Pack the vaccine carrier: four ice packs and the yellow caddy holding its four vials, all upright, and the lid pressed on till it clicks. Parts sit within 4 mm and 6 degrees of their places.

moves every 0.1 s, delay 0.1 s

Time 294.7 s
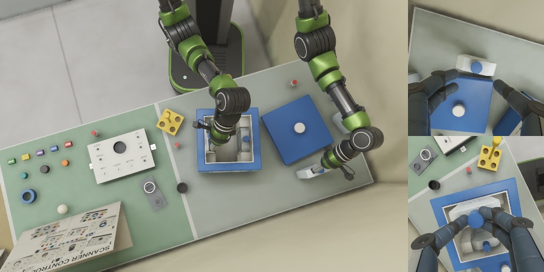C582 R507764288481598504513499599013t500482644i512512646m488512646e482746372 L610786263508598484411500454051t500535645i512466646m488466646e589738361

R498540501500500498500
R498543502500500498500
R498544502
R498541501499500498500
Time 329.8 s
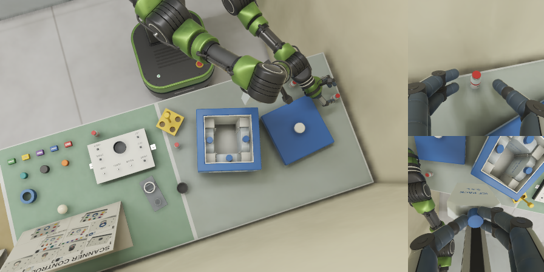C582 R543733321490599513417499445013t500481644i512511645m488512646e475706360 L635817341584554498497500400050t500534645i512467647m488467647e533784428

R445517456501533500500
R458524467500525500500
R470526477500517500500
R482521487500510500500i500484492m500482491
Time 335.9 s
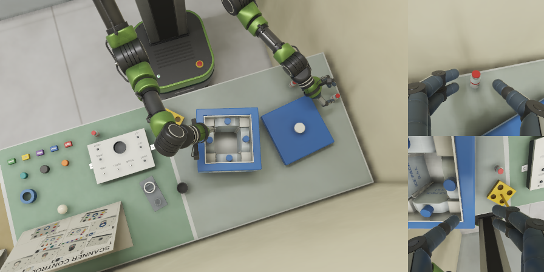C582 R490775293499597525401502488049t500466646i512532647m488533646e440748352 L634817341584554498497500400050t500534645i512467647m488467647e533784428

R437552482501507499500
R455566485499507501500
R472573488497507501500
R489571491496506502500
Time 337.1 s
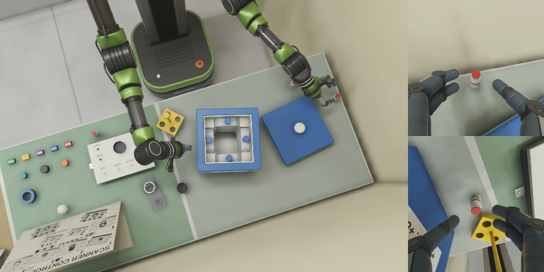C582 R473816284501598521400500503049t500466646i512533647m488533646e427759355 L634817341584554498497500400050t500534645i512467647m488467647e533784428

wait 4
R500499501
hold
hold
hold
R499509504t500504500i500496500m500496500
R499519506t500505500i500495500
R499528508t500505500m500495500
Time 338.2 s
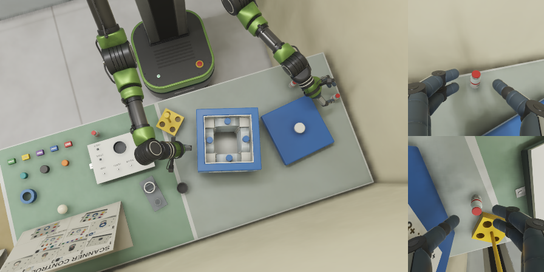C582 R473816284501598521400500503049t500467646i512532647m488532646e427759356 L634817341584554498497500400050t500534645i512467647m488467647e533784428

R499530508t500505500i500495500m500495500
R500527507t500505500i500495500m500495500
R500523506t500505500i500495500m500496500
R499515505t500505500i500495500m500496500
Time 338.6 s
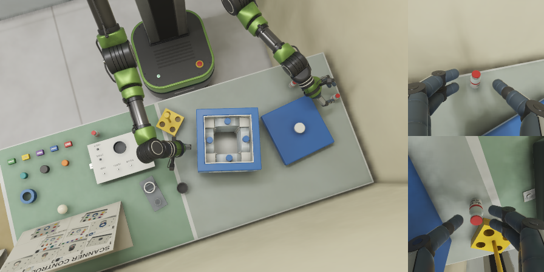C582 R473826286501598521400500503036t500473646i512526647m488527646e427761357 L634817341584554498497500400050t500534645i512467647m488467647e533784428

Rt500505500i500495500m500496500
Rt500505500i500495500m500496500
Rt500505500i500495500m500496500
Rt500505500i500495500m500496500
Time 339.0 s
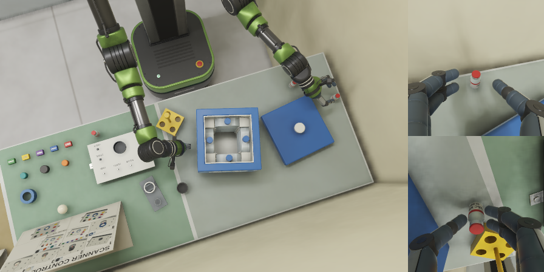C582 R473830287501598521400500503025t500479646i512521647m488522646e427761357 L634817341584554498497500400050t500534645i512467647m488467647e533784428

Rt500505500i500495500m500496500
Rt500501500i500499500m500496500
Rm500496501
Ri500500499m500496500
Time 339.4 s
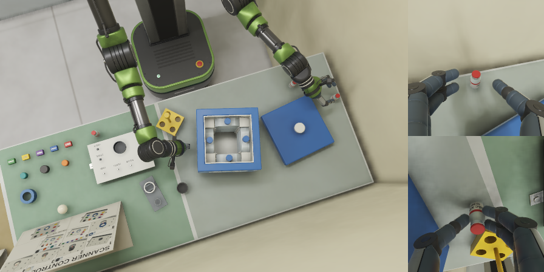C582 R473830287501598521400500503018t500482646i512518647m488518646e427761357 L634817341584554498497500400050t500534645i512467647m488467647e533784428

Rm500495500
Rm500497500
Rt500505498i500497499m500498499
Rt500508497i500494499m500496498
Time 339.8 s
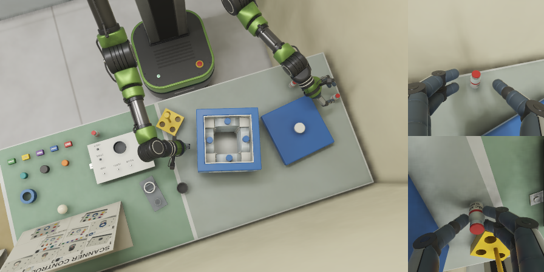C582 R473830287501598521400500503018t500481646i512518646m488515647e427761357 L634817341584554498497500400050t500534645i512467647m488467647e533784428

Ri500495499
Rt500506498
hold
R500498501t500504499m500497499
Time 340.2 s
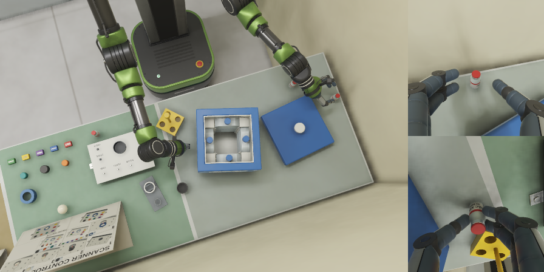C582 R473830287501598521400500503016t500483645i512518647m488515647e427761357 L634817341584554498497500400050t500534645i512467647m488467647e533784428

R500491501
R499482501
R496471502
R493462505500498500500
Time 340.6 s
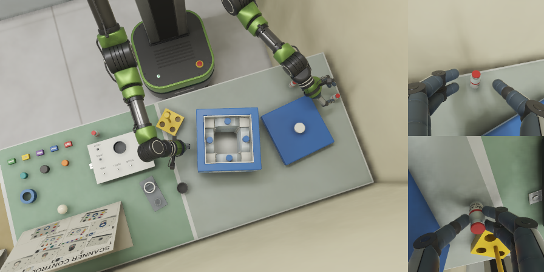C582 R473828287501598521400500503016t500483645i512517647m488515647e427761358 L634817341584554498497500400050t500534645i512467647m488467647e533784428

R487459516500494500500
R484462528500490500500
R485483538500488500500t500505499m500496499
R490504541501488500500t500506498i500494498
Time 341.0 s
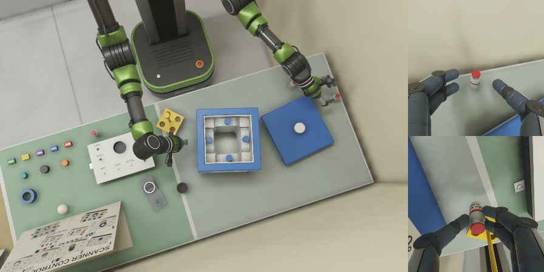C582 R470816291500598520400500498016t500483645i512517647m488515647e425766361 L634817341584554498497500400050t500534645i512467647m488467647e533784428

R495518537501490501500
R498521530501493501500
R499514519t500504499i500496499m500497499
R499508511
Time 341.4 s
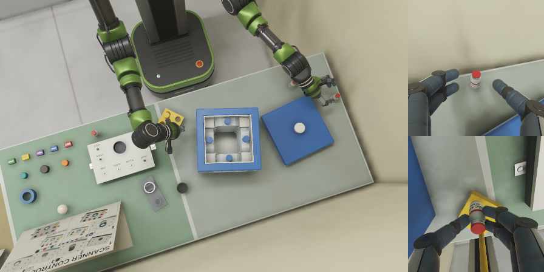C582 R468819302497598520401500486015t500483645i512517646m488515647e424773370 L634817341584554498497500400050t500534645i512467647m488467647e533784428

R499502504500499500500
hold
hold
hold
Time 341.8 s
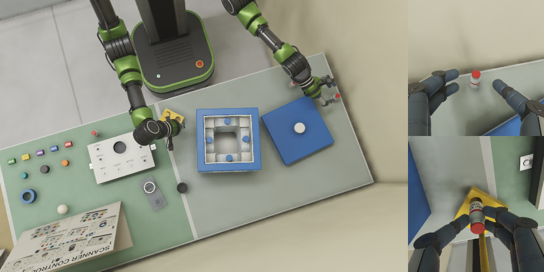C582 R468821305497598520401500485016t500483645i512518647m488515647e423774372 L634817341584554498497500400050t500534645i512467647m488467647e533784428

R500501501
R500503502498500500500
R500505502497500501500
R500506503496500501500
R500506502
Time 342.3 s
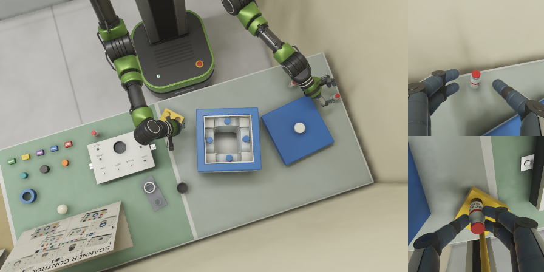C582 R468822305496598519401499485016t500483645i512518647m488515647e423775373 L634817341584554498497500400050t500534645i512467647m488467647e533784428

R499505502
R499504501
R499503501
R499503501
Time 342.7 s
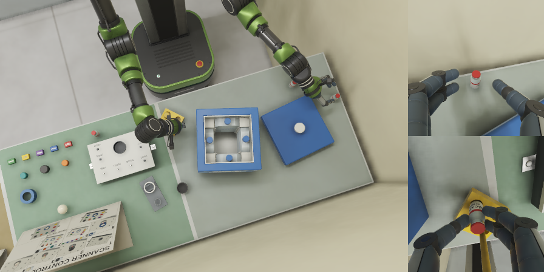C582 R468823305496598517401498485016t500483645i512518647m488515647e423776374 L634817341584554498497500400050t500534645i512467647m488467647e533784428

hold
R499503501
R499504501
R499506501
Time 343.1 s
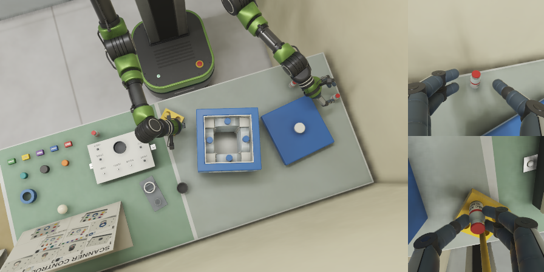C582 R468824305496598517401498485016t500483645i512518647m488515647e423776374 L634817341584554498497500400050t500534645i512467647m488467647e533784428

R499507501
R499507501
R500507501t500504499i500495498
R500507501
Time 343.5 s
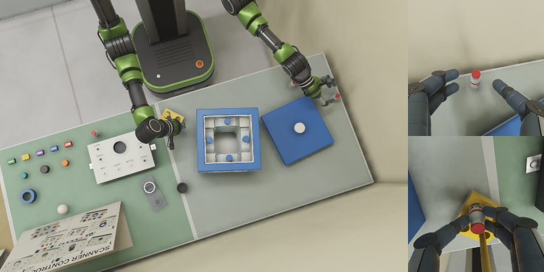C582 R468827305496598517401498485016t500483645i512517647m488515647e423776374 L634817341584554498497500400050t500534645i512467647m488467647e533784428

R499506501
R499504501
hold
hold
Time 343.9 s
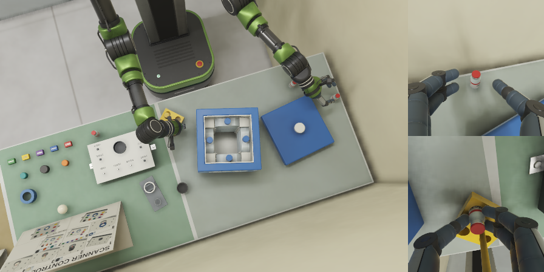C582 R468829305496598517401498485016t500483646i512517646m488514647e423776374 L634817341584554498497500400050t500534645i512467647m488467647e533784428

Rt500505498i500494498m500497499
R499499501t500506498m500496499
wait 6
Rt500502499i500498499m500499499
R500498501t500499500i500501500m500501500
R500497501t500498500i500502500m500502500
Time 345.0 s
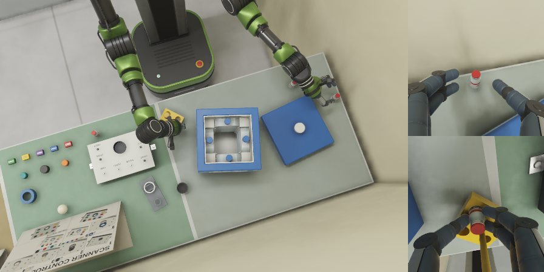C582 R468829305496598517401498485016t500483645i512517646m488514647e423776374 L634817341584554498497500400050t500534645i512467647m488467647e533784428

R500491500t500497500i500503500m500503500
R500485498t500496500i500504500m500504500
R500475496t500491500i500509500m500511500
R499468494499500500500t500486500i500514500m500516500
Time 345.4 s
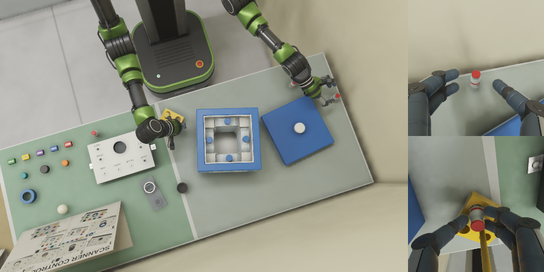C582 R468827305496598517401498484022t500480645i512520646m488517647e423776374 L634817341584554498497500400050t500534645i512467647m488467647e533784428

R493458489496500500500i500511500
R482453484492501499500
R464454480483502498500
R446460481474503497500
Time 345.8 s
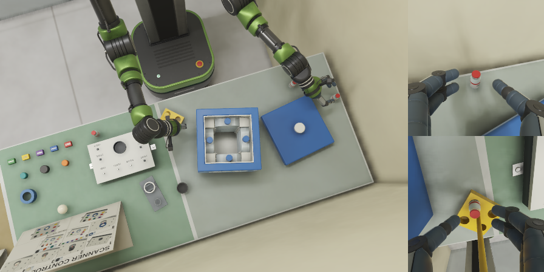C582 R467815302496599513401498485048t500467646i512532646m488532647e423774372 L634817341584554498497500400050t500534645i512467647m488467647e533784428

R432472489466504496500
R423484499462504496500
R416496512461504497500
R413504521461504497500
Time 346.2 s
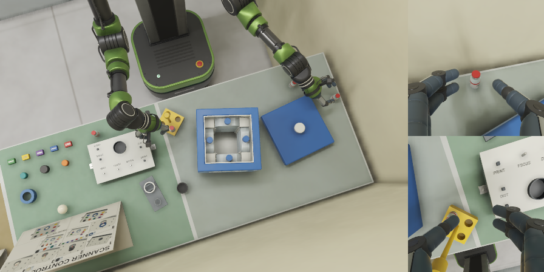C582 R448805296500598482401498489050t500466646i512533646m488533647e414782383 L634817341584554498497500400050t500534645i512467647m488467647e533784428

R411509527464504498500
R411512530467505498500
R413515531471505499500
R416517530473506499500
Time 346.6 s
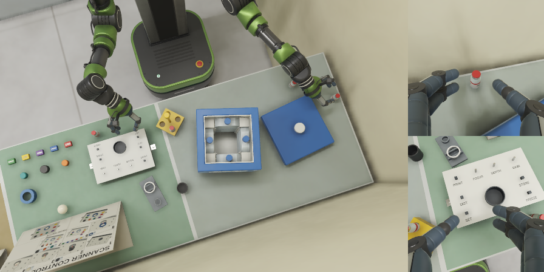C582 R421807302502584445400499494050t500466646i512533646m488533647e405791412 L634817341584554498497500400050t500534645i512467647m488467647e533784427

R424519526477506500500
R433520521480506500500
R447520514485505500500
R460519508488504500500
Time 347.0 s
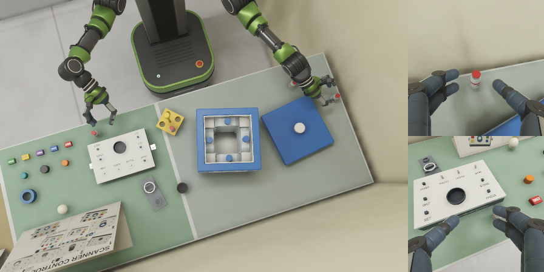C582 R396812309500566425400499500050t500466646i512533646m488533647e408791430 L634817341584554498497500400050t500534645i512467647m488467647e533784427

R475513504
hold
hold
hold
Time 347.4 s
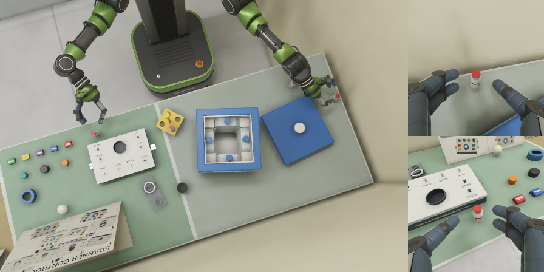C582 R386816311498558419400500503050t500466646i512533646m488533647e411791432 L634817341584554498497500400050t500534645i512467647m488467647e533784427

R499500501
hold
hold
hold
R500500500
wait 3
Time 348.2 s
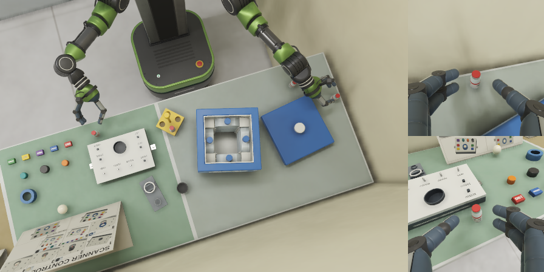C582 R386817311497558419400500503050t500466646i512533646m488533647e411791433 L634817341584554498497500400050t500534645i512467647m488467647e533784427

R499507495t500504500i500496500m500496500
R499514489t500505500m500495500
R499520485t500505500i500496500m500495500
R499521483t500505500i500496500m500495500
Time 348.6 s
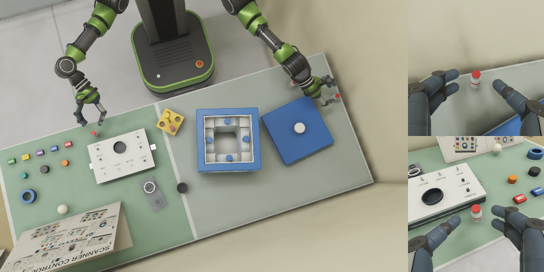C582 R386819309497558419400500503044t500469646i512530646m488530647e410791432 L634817341584554498497500400050t500534645i512467647m488467647e533784427

R499521484t500505500i500496500m500495500
R499520485t500505500i500496500m500495500
R499517487t500505500i500496500m500495500
R500514490t500505500i500496500m500495500
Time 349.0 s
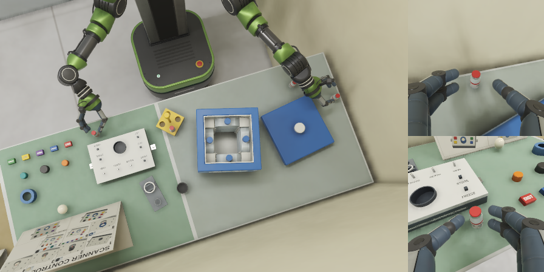C582 R385826303497558419400500503033t500475646i512526646m488524647e408791427 L634817341584554498497500400050t500534645i512467647m488467647e533784427

R500509494t500505500i500496500m500495500
Rt500505500i500496500m500495500
Rt500505500i500496501m500495500
Rt500505500i500496501m500495500
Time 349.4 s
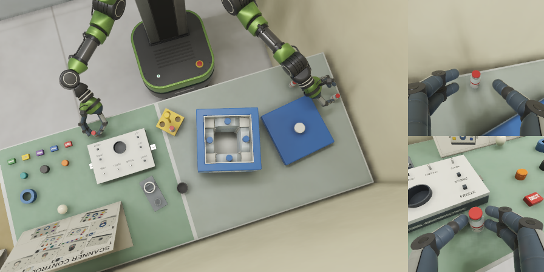C582 R385829301497558419400500503023t500480646i512522646m488519647e406791425 L634817341584554498497500400050t500534645i512467647m488467647e533784427

Rt500501500i500496500m500499500
Ri500494500
Rt500499499i500494499m500500499
R499500500i500495500
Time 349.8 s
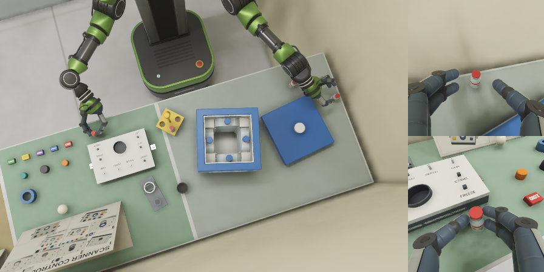C582 R386829301497558419400500503019t500481646i512517647m488519647e406791425 L634817341584554498497500400050t500534645i512467647m488467647e533784427

Rt500503499i500499499m500497499
Rt500508498i500498499m500495499
Rt500509497i500497498m500494498
Rt500508498
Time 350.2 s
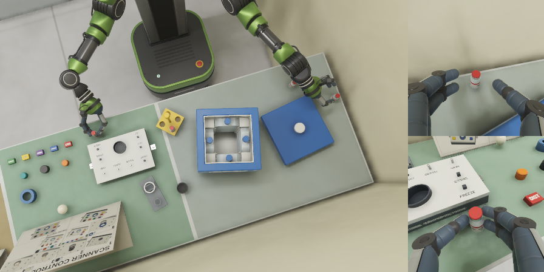C582 R385829301497558419400500503018t500482645i512516647m488518647e406791425 L634817341584554498497500400050t500534645i512467647m488467647e533784427

Rt500506498i500495498m500494498
hold
R500498501
R500492501
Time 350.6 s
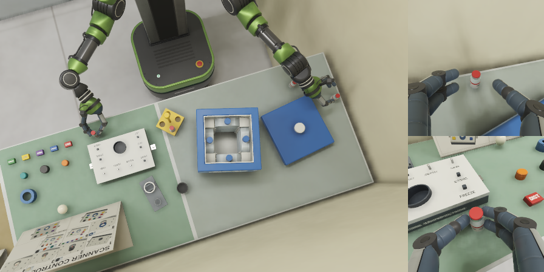C582 R385829301497558419400500503017t500483645i512516646m488518646e406791425 L634817341584554498497500400050t500534645i512467647m488467647e533784427

R500483501
R501472503500499500500
R505464505500497500500
R517458509500492500500
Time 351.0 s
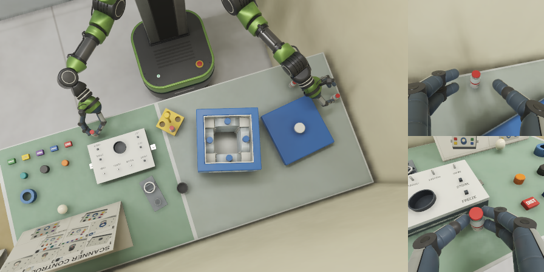C582 R386824301498558419400500503017t500483645i512516646m488518646e406791425 L634817341584554498497500400050t500534645i512467647m488467647e533784427

R532457512500486500500
R551462514500479500500
R564470515500473500500
R574480514500470500500
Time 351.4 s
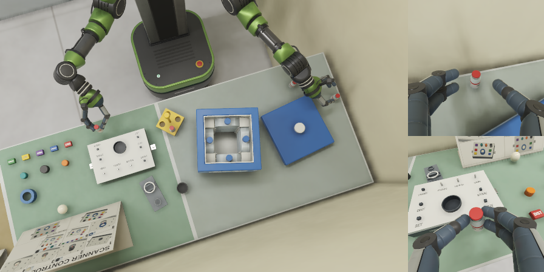C582 R397811305510558419401499487017t500483645i512516646m488518646e407791426 L634817341584554498497500400050t500534645i512467647m488467647e533784427

R578488512499468499500
R581496510499467499500
R581504510500466499500
R579512508500467499500
